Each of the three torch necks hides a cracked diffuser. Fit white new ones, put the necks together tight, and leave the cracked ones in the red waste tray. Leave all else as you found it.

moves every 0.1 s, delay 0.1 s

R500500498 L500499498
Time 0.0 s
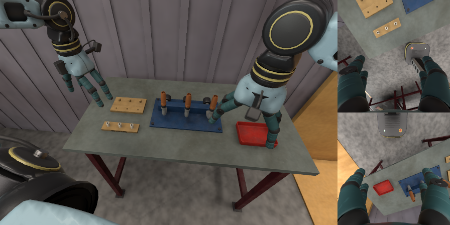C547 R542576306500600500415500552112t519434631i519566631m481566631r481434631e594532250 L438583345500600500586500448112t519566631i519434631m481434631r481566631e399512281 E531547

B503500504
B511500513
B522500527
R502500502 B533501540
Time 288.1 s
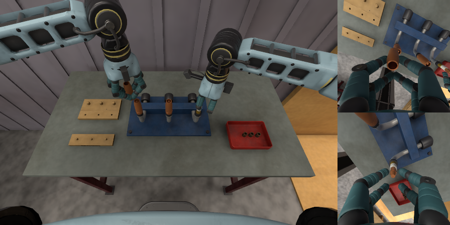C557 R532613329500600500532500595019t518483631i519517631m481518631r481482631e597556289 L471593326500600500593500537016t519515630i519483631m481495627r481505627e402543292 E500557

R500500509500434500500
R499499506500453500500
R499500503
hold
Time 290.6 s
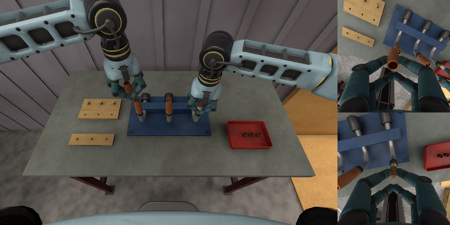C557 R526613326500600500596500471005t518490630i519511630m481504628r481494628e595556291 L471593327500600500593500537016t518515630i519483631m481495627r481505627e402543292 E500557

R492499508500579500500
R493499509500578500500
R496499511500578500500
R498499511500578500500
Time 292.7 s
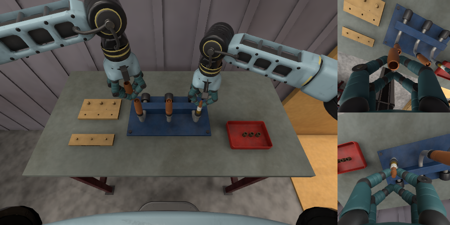C557 R528614335500600500403500523005t518490630i519511630m481504628r481494628e592560292 L471593326500600500593500537016t519515631i519483630m481495627r481505627e402543292 E500557

R498499499500484500500t500497500i500503500m500503500r500497500
R495499499500469500500t500496500i500504500m500504500r500496500
R492499498500451500500
R490499496500437501500
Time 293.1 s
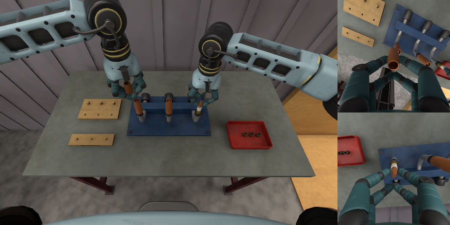C557 R527613335500600500400500503013t518486630i519515631m481508628r481491628e591560292 L471593326500600500593500537016t519515631i519483630m481495627r481505627e402543292 E500557

R489499494500427501500t500498500m500505501r500496501
R490499492500423501500i500501500m500507502r500495502
R491500490500422500500i500501500m500507502r500494502
R493500489500422500500t500499501i500502501m500506502
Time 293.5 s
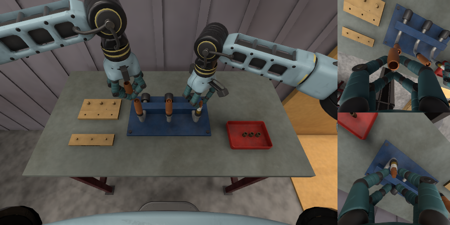C557 R524613334500600500426500433017t518484630i519516631m481513629r481487630e590559293 L471593326500600500593500537016t519515631i519483630m481495627r481505627e402543292 E500557

R496500487500421500500t500499501r500497501
R498499486500421500500r500498501
R501499486500421500500
R503499487500422501500e507494497
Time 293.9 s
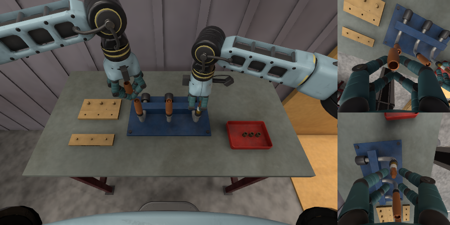C557 R523613330500600500503500400019t518483631i519518631m481517631r481483631e590559294 L471593326500600500593500537016t519515631i519483630m481495627r481505627e402543292 E500557

R506499488500422501500
R508499489500421501500
R510500491500421500500
R511500493500421500500
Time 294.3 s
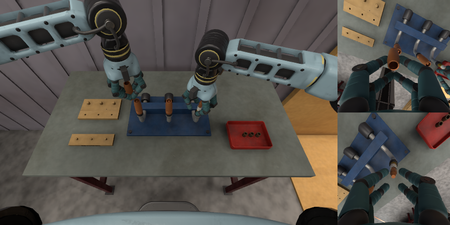C557 R524613327500600500577500437020t518483631i519518631m481517631r481483631e592557292 L471593326500600500593500537016t519515631i519483630m481495627r481505627e402543292 E500557

R512499496500421500500
R513499499500422500500
R513499502500422500500
R512500504500422500500
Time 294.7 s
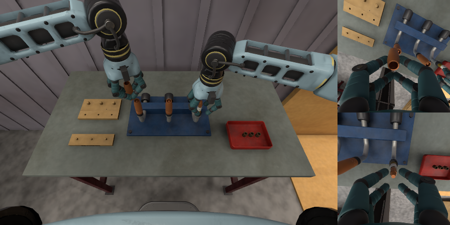C557 R528613326500600500599500517020t518483631i519518631m481517631r481483631e596556290 L471593326500600500593500537016t519515631i519483630m481495627r481505627e402543292 E500557

R510500506500421500500
R508500508500421500500
R506499509500421500500e499496501
R504499510500422500500e498493502
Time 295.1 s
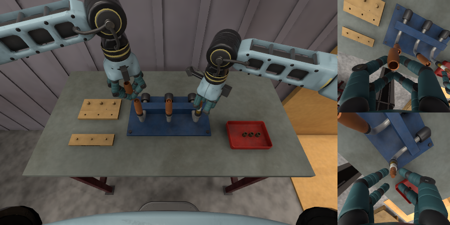C557 R531613328500600500552500585020t518483631i519518631m481517631r481483631e597556289 L471593326500600500593500537016t519515631i519483630m481495627r481505627e402543292 E500557

R501499510500426500500e495494504
R500499509500434500500
R499499506500453500500
hold
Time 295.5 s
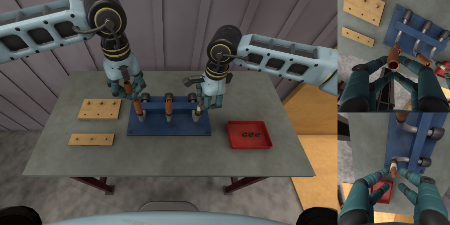C557 R532613331500600500476500597020t518483631i519518631m481517631r481483631e596554290 L471593326500600500593500537016t519515631i519483630m481495627r481505627e402543292 E500557

hold
hold
hold
hold
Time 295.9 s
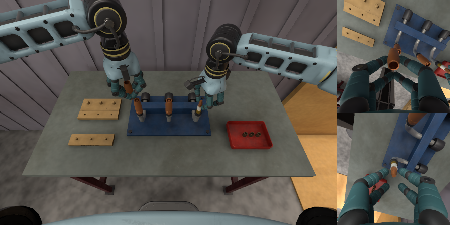C557 R532613332500600500462500592020t518483631i519518631m481517631r481483631e596554290 L471593326500600500593500537016t519515631i519483630m481495627r481505627e402543292 E500557

Rt500505500i500494500m500496501r500505500
hold
R500500499500502500500t500505500i500494500m500495500r500505500
R500500498500506500500t500505500i500495500m500494500r500505500
R501500496500518500500t500509496i500486494m500486494r500513494
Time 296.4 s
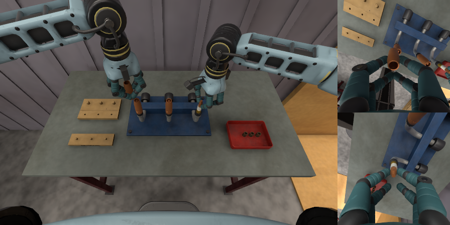C557 R532613332500600500463500593010t518487631i519513632m481513631r481487631e596554290 L471593326500600500593500537016t519515631i519483630m481495627r481505627e402543292 E500557

R501499493500532500500t500520489i500470482m500471483r500529483
R501499491500550500500t500525484i500463473m500466475r500534475
R500499489500563500500t500522488i500467478m500474482r500526482
R497499488500572500500i500467478
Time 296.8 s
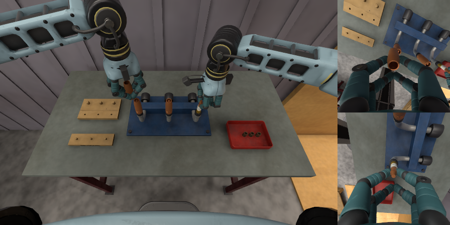C557 R532613330500600500498500600005t518489630i519511631m481505628r481495628e596554290 L471593326500600500593500537016t519515631i519483630m481495627r481505627e402543292 E500557

R495498488500576500500t501524487i500465476m500472480r500528481
R493499489500578500500r500528480
R491499491500579500500
R489499493501579500500
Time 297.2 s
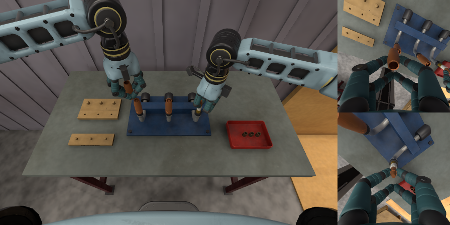C557 R530613327500600500572500570005t519489630i519511631m481505628r481495628e597555290 L471593327500600500593500537016t519515631i519483630m481495627r481505627e402543292 E500557

R488499496501579500500
R488499499500579500500e490501506
R488499501500579500500e488501507
R489499504500579500500t500523487m500473481r500527481e488501507
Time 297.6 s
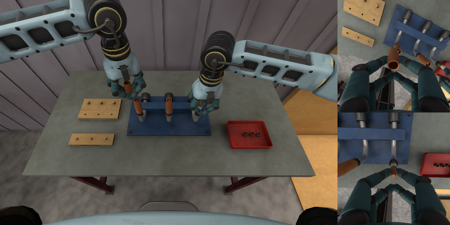C557 R527614326500600500600500491005t519489630i519511631m481505628r481495628e595557291 L471593327500600500593500537016t519515631i519483630m481495627r481505627e402543292 E500557

R490499506501578500500e490500506
R492499508501578500500e489503506
R494499510501578500500e490504505
R497499511500579500500e490504505
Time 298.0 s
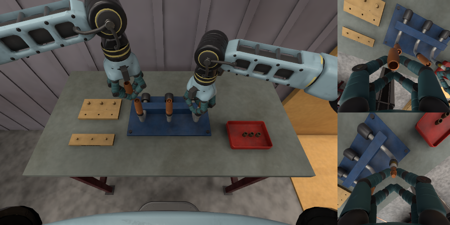C557 R523614328500600500559500419005t518489630i519511631m481505628r481495628e592557293 L471593327500600500593500537016t519515631i519483630m481495627r481505627e403543292 E500557

R499499512500579500500e492502504
R502499512500579500500
R504499511500578499500
R507499510501578499500
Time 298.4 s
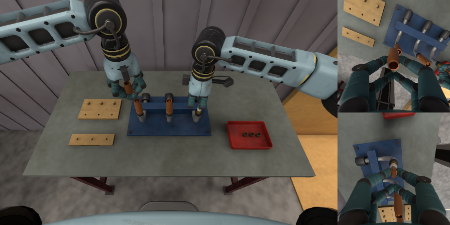C557 R523614331500600499478499403005t518489630i519511631m481505628r481495628e590558293 L471593326500600500593500537016t519515631i519483630m481495627r481505627e403543292 E500557

R509499509501578499500
R511498506501579500500
R513499504500578500500
R513499502500574500500
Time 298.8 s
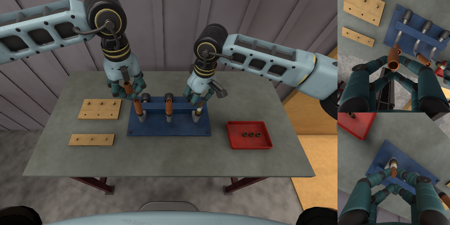C557 R525614334500600500412500453005t518489630i519511631m481505628r481495628e590559293 L471593326500600500593500537016t519515631i519483630m481495627r481505627e402543292 E500557

R512499500500566500500
R508498498500546500500
R505498498500526500500
hold
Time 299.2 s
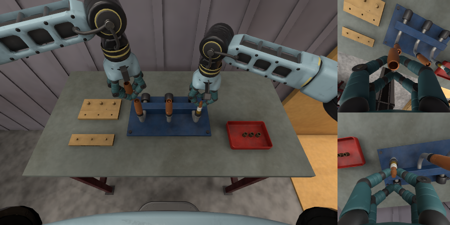C557 R528614335500600500401500517005t519489630i519511631m481505628r481495628e592561292 L471593326500600500593500537016t519515631i519483630m481495627r481505627e402543292 E500557

hold
hold
hold
R501499498500499500500t500518491i500472483m500478486r500522486
R500499498500496500500t500506497i500490495m500492496r500508496
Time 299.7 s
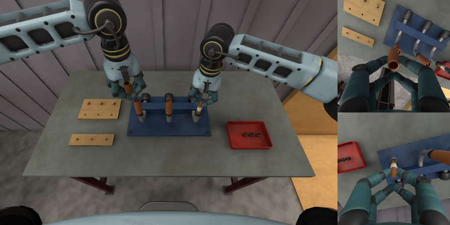C557 R528614335500600500403500523005t519489630i519511631m481505628r481495628e592561292 L471593326500600500593500537016t519515631i519483630m481495627r481505627e402543292 E500557

R498498499500484500500t500499500i500501500m500501500r500499500
R495498499500469500500t500497500i500503500m500503500r500497500
R492499498500451500500t500495500i500504500m500505500r500495500
R490499496500437500500
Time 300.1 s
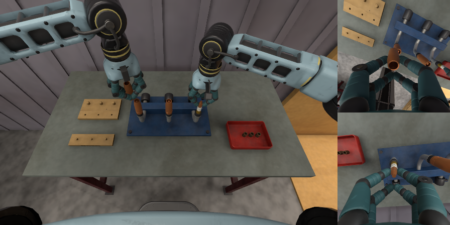C557 R527614335500600500400500503011t519487630i519514631m481508629r481493629e592561292 L471593326500600500593500537016t519515631i519483630m481495627r481505627e402543292 E500557

R489500494500429500500t500498500
R490500493500425500500i500502499m500503500r500497500
R492500491500423500500t500499501i500502500m500504502r500496502
R493499489500422500500m500505502r500495502e498494502
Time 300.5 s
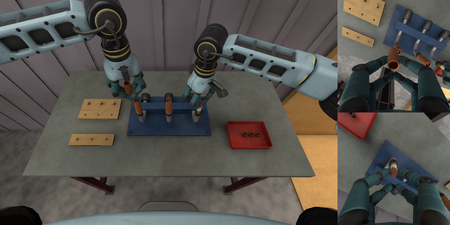C557 R524614334500600500425500434016t519484630i519517631m481512629r481489628e590560293 L471593326500600500593500537016t519515631i519483630m481495627r481505627e402543292 E500557

R495499487500422500500m500505502r500495502e500493501
R498499486500422500500t500499500r500496501
R501499487500423500500r500497501
R503499487500423500500m500502500
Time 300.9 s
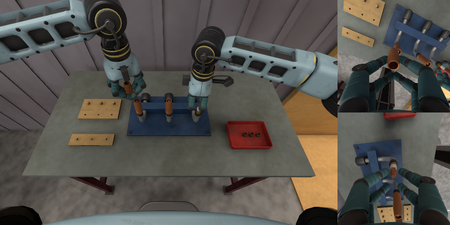C557 R523614330500600500501500400019t519483631i519518631m481516631r481484630e590558294 L471593326500600500593500537016t519515631i519483630m481495627r481505627e402543292 E500557

R506500488500423500500
R507500489500422500500m500501500
R510499491500422500500
R511499493500422500500
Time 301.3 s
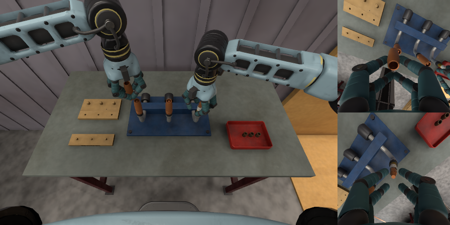C557 R524614327500600500575500434019t519482631i519518631m481518631r481483631e592557292 L471593326500600500593500537016t519515631i519483630m481495627r481505627e402543292 E500557

R512499495500422500500
R512500498500422500500
R512500501499422500500
R512499503499423500500
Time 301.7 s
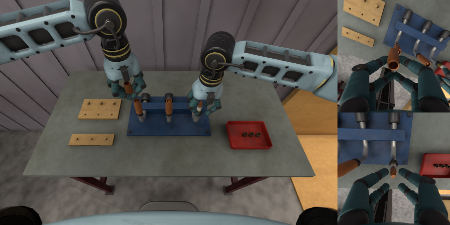C557 R528614326500600500599500513019t519482631i519518631m481518631r481483631e595557290 L471593326500600500593500537016t519515631i519483630m481495627r481505627e402543292 E500557

R510499505500423500500e504494498
R509499507500423500500
R507499509500422500500
R505499510500423500500
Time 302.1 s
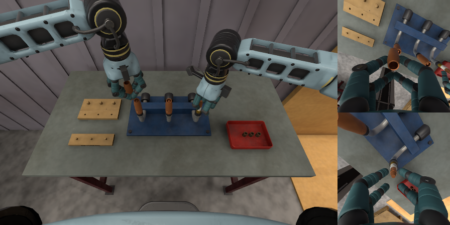C557 R531613328500600500557500582019t519482631i519518631m481518631r481483631e597555289 L471593326500600500593500537016t519515631i519483630m481495627r481505627e402543292 E500557

R502499510500427500500
R500500509500435500500
R500500506500454500500
R500500503500474500500
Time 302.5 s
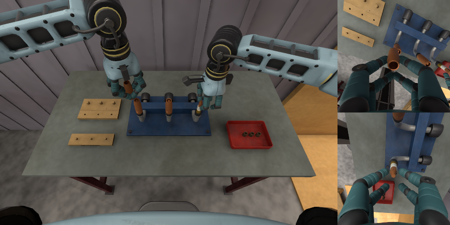C557 R532613331500600500483500599019t519482631i519518631m481518631r481483631e597554290 L471593326500600500593500537016t519515631i519483630m481495627r481505627e402543292 E500557

hold
R500499499
R500499499500499500500
hold
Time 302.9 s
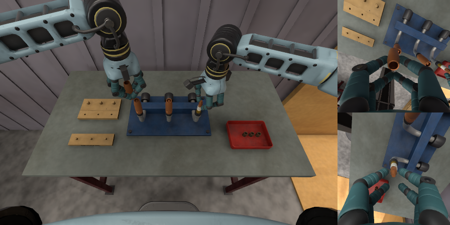C557 R532613332500600500468500595019t519482631i519518631m481518631r481483631e596554290 L471593326500600500593500537016t519515631i519483630m481495627r481505627e402543292 E500557

hold
Rt500505500i500495500m500496500r500505500
R500499498500501500500
R500499498500503500500t500505500i500495500m500496500r500505500
R500500497500507500500t500505500i500495500m500496500r500505500
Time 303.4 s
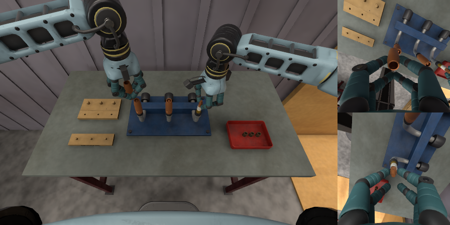C557 R532613332500600500468500595012t519486631i519514631m481515631r481486631e596554290 L471593326500600500593500537016t519515631i519483630m481495627r481505627e402543292 E500557

R500500496500518500500m500496500
R500500494500531500500t500505498i500492497m500493498r500508497
R500500491500548500500t500516491i500475486m500477488r500523487
R499500489500562500500t500525484i500463474m500467476r500534475
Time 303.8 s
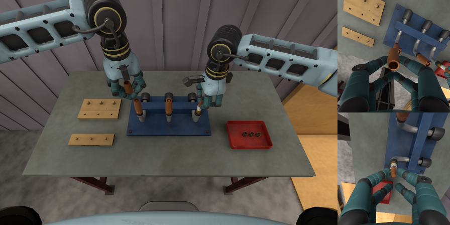C557 R532613331500600500489500599008t518488631i519512631m481509630r481492630e596554290 L471593326500600500593500537016t519515631i519483630m481495627r481505627e402543292 E500557

R497499488501571500500t500522487i500467478m500474482r500526481e501500499
R494499488501576500500t500523487i500466477m500473481r500527481e500498500
R492499490500577500500t500525485i500463473m500470478r500530477e497499502
R491499492500577500500t500526485i500462472m500469477r500531476
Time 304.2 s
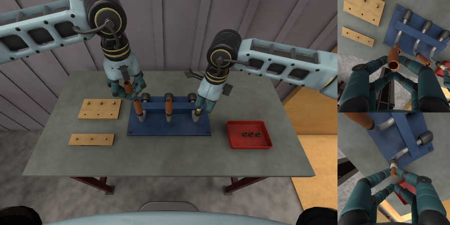C557 R531614327500600500560500580005t518490630i519511630m481506628r481496628e597555289 L471593326500600500593500537016t519515631i519483630m481495627r481505627e402543292 E500557

R489499494500577500500
R489499496500577500500
R488499499500578500500
R489499501500578500500
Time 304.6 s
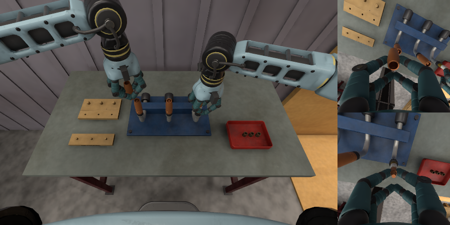C557 R528614326500600500600500509005t518490630i519511630m481506628r481496628e596556290 L471593327500600500593500537016t519515631i519483630m481495627r481505627e402543292 E500557

R489499504500578500500
R490499506501577500500t501525485m500470477r500530477
R492499508501577500500
R494499510501577500500
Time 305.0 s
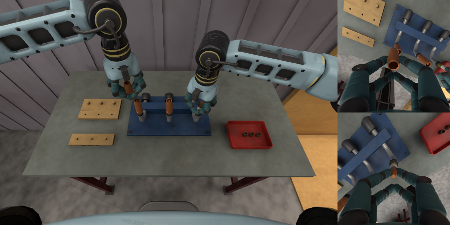C557 R524614327500600500573500431005t518490630i519511630m481506628r481496628e593557292 L471593327500600500593500537016t519515631i519483630m481495627r481505627e403543292 E500557

R497499510500573500500
R499499510500565500500
R501499507500546500500e495497503
Re497496502
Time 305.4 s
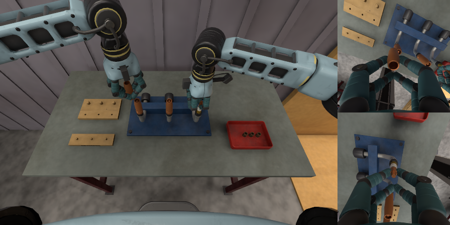C557 R522614330500600500505500400005t519490630i519511630m481506628r481496628e590559293 L471593326500600500593500537016t519515631i519483630m481495627r481505627e403543292 E500557

hold
hold
hold
hold
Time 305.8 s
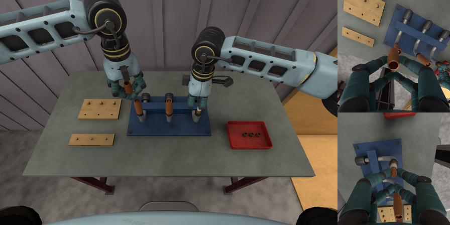C557 R522614331500600500489500401005t519490630i519511630m481506628r481496628e590558294 L471593326500600500593500537016t519515631i519483630m481495627r481505627e402543292 E500557

R501498499t500527483i500460468m500467474r500532473
R501498500500504500500t500528482i500458466m500466472r500534471
R502498502500517499500t500529482m500465471
R502499504500533499500i500458465
R503499506500544499500
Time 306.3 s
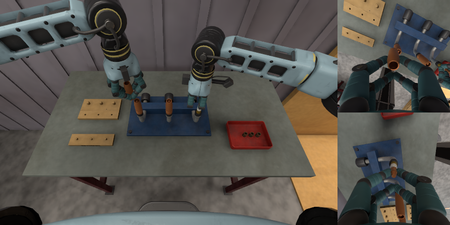C557 R522614331500600499480499402005t518490630i519511630m481506628r481496628e590558294 L471593326500600500593500537016t519515631i519483630m481495627r481505627e402543292 E500557

R505498506501550500500
R506498506501550500500
R506498505501549500500
R506498504500546500500
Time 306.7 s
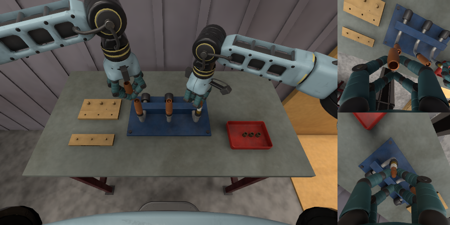C557 R524614333500600500434500425005t518490630i519511630m481506628r481496628e589559294 L471593326500600500593500537016t519515631i519483630m481495627r481505627e402543292 E500557

R506498503500543500500
R506498502500538500500
R506498501500533499500
R504498500500523499500
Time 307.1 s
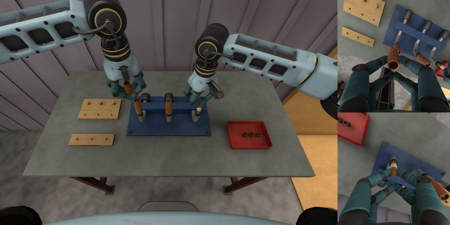C557 R525614335500600500407500462005t518490630i519511630m481506628r481496628e590559293 L471593326500600500593500537016t519515631i519483630m481495627r481505627e402543292 E500557

hold
R501498499500505500500
hold
hold
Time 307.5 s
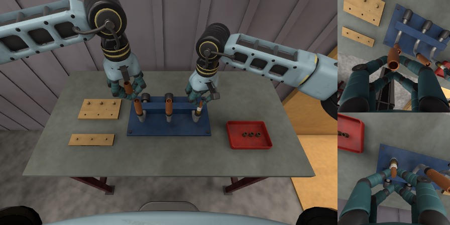C557 R526614335500600500403500477005t518490630i519511630m481506628r481496628e590560293 L471593326500600500593500537016t519515631i519483630m481495627r481505627e402543292 E500557

R500498499500498500500t501522488i499465476m500472480r500528480
R500498499500495500500t500508497i500487494m500489495r500510495
R499498499500493500500t500499500i500501500m500501500r500499500
R499496499500493500500t500497500i500503500m500503500r500497500
R499488498t500495500i500504500m500505500r500495500
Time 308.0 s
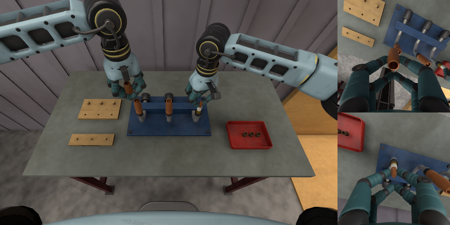C557 R526614335500600500404500473007t518489630i519512631m481507629r481495628e590560293 L471593326500600500593500537016t519515631i519483630m481495627r481505627e402543292 E500557

R502477498t501482500i500517499m500517501r500481501 L502499499
R511466498t501471500i500529499m500530502r500468502 L511499499500499500500
R524460498t501475500i500526500m500530502r500469502 L523499498501498500500
R543468499t500485500r500478501 L542499498501497500500
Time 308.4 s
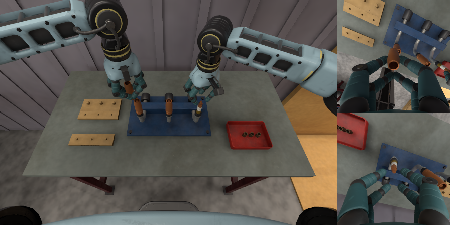C557 R527608335500600500405500469038t518472631i519526631m481521630r481480630e591557293 L471593326500600500593500537016t519515631i519483630m481495627r481505627e403543292 E500557

R560481499i500507500m500511500 L559498498501496500500
R571492499m500505500r500495500 L571498499500495500500
R576498498r500497500 L576498499500495500500
R577499498 L577498499501495500500
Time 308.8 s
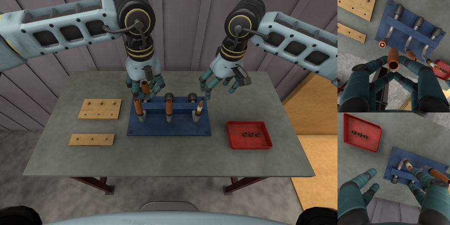C557 R542600335499600500405500469069t518458631i519542631m481541631r481459631e602554286 L487593326500600500591500541016t519515631i519483630m481495627r481505627e416542299 E500557

R576499498 L577498498501495500500t499470484i501545465
R575499498 L576498498502495499500i501545465
R572499498 L574499498501495499500i501545465
R561500498 L563505498501495499500i501545465
